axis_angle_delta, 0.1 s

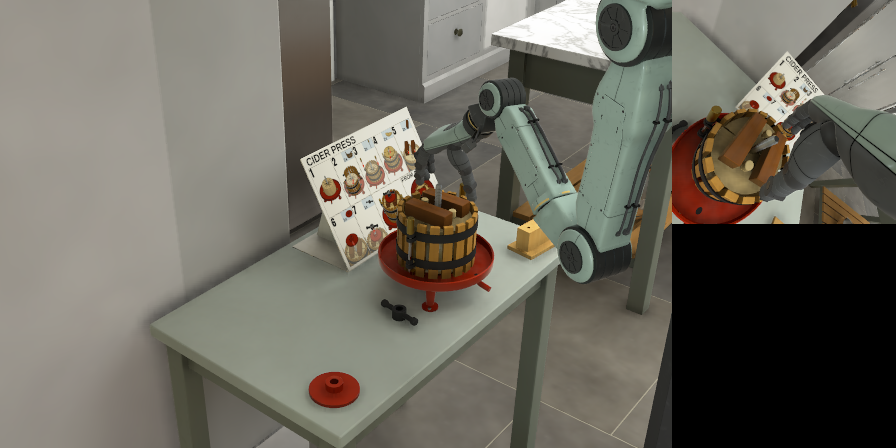R 502 -169 228, 0 -15 -99, 100 -4 1, 106, tips 20 -6 149, 27 118 150, 5 119 150, -16 119 145. Base. Camera -346 1256 1072, 54 -68 -49, -79 -62 -2

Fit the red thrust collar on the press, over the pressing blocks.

position: 0.0 0.0 1.3; rotation: 0.55 0.82 -0.16 0.2; gripper: 10.5; thumb: 0.0 0.1 0.0; index: 0.0 0.0 0.0; middle: 0.0 0.0 0.0; ring: 0.0 0.0 0.0
base: 0.0 0.0 0.0
